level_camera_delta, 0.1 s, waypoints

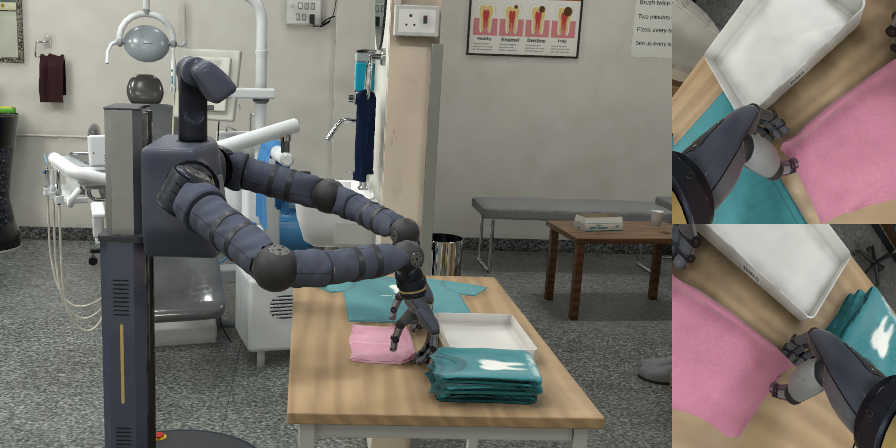R 180 679 1839, -43 90 -3, 90 43 6, 42, tips 15 18 125, 21 75 125, 4 75 125, -12 76 121, -27 78 109. L 192 680 2056, -44 90 1, -90 -44 4, 42, tips 15 -19 124, 22 -76 125, 4 -75 125, -12 -76 122, -27 -78 109. Base. Camera 705, 1 21 98, 100 -3 0

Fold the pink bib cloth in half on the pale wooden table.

R506487502500500500499t500500500i500500500m500500500r500500500l500500500 L506487500500500500501t500500500i499500500m500500500r500500500 B500500500
